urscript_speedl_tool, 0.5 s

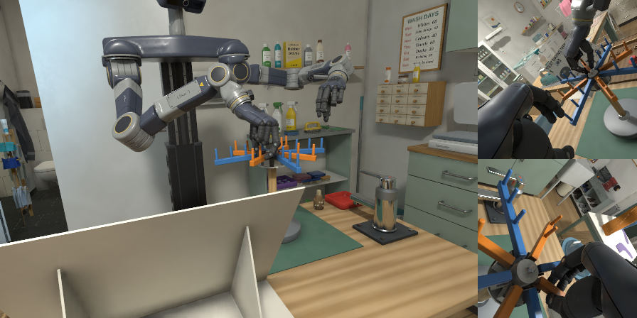R 58 159 704, -2 99 -13, 86 -5 -51, 7, tips 15 36 124, 23 58 125, 5 58 125, -10 43 56, -22 42 51. L 268 81 880, -18 94 -30, 47 35 81, 40, tips 15 -19 125, 24 -74 125, 6 -74 125, -10 -40 66, -21 -39 59. Base. Camera 402, -1 23 97, 100 5 0

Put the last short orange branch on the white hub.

speedl(in_tool([0.001, 0.015, 0.001, -0.03, 0.01, -0.29]), a=5) # right
rq_move(255) # right
set_thumb([0.000, 0.000, 0.000]) # right
set_index([0.000, 0.000, 0.000]) # right
set_middle([0.000, 0.000, 0.000]) # right
set_ring([0.000, 0.000, 0.000]) # right
set_little([0.000, 0.000, 0.000]) # right
speedl(in_tool([0.000, 0.000, 0.000, 0.00, 0.00, 0.00]), a=5) # left
rq_move(150) # left
set_thumb([0.000, 0.000, 0.000]) # left
set_index([0.000, 0.000, 0.000]) # left
set_middle([0.000, 0.000, 0.000]) # left
set_ring([0.000, 0.000, 0.000]) # left
set_little([0.000, 0.000, 0.000]) # left
set_base([0.000, 0.000, 0.000])
